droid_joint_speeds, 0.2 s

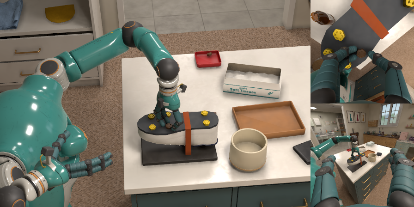R joints 39 62 53 131 -62 79 -78, 283 -251 450, 54 84 -7, 84 -54 1, 126, tips 0 -75 146, 12 74 147, -12 74 147. L joints 99 62 -67 104 -77 96 25, 446 163 161, 0 0 -100, 77 -64 0, 26, tips 0 22 145, 12 -21 147, -12 -21 146. Torso joints 476. Base. Camera 603 -1137 1364, -12 75 -65, 99 12 -4

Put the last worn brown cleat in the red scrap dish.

[0.00, 0.00, 0.00, 0.00, 0.00, 0.00, 0.00, 0.00, 0.000, 0.000, 0.000, 0.000, 0.000, 0.000, 0.000, 0.000, 0.000, 0.00, 0.00, -0.01, 0.00, 0.00, 0.00, 0.07, 0.86, 0.000, -0.020, 0.000, 0.000, 0.031, -0.005, 0.000, 0.021, 0.000, 0.000, 0.000, 0.000, 0.00]
